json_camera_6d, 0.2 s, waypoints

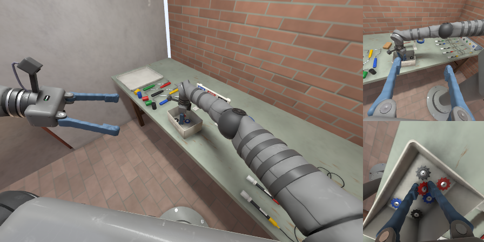R 1 -4 821, -8 66 75, 18 -73 66, 24. L -202 -25 367, 83 8 55, 32 75 -59, 124. Camera 625, 0 -67 -74
{"right": {"position": [0.001, -0.004, 0.821], "rotation": [-0.980, -0.191, 0.058, 0.181, -0.730, 0.658], "gripper": 0.024}, "left": {"position": [-0.202, -0.025, 0.367], "rotation": [0.456, -0.661, -0.597, 0.316, 0.747, -0.586], "gripper": 0.124}}

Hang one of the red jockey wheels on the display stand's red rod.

{"right": {"position": [0.001, -0.001, 0.822], "rotation": [-0.980, -0.192, 0.058, 0.182, -0.727, 0.663], "gripper": 0.025}, "left": {"position": [-0.202, -0.025, 0.368], "rotation": [0.456, -0.661, -0.596, 0.315, 0.746, -0.586], "gripper": 0.124}}
